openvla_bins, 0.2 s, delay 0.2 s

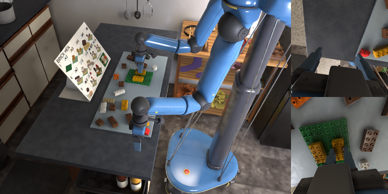R -32 -174 1522, -2 71 71, 21 -69 70, 24. L -26 193 1101, -2 71 71, 19 -69 70, 94. Base. Camera 1910, 2 -71 -71

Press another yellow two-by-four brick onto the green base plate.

128 126 126 128 128 128 0 128 128 128 128 128 128 255 128 128 128
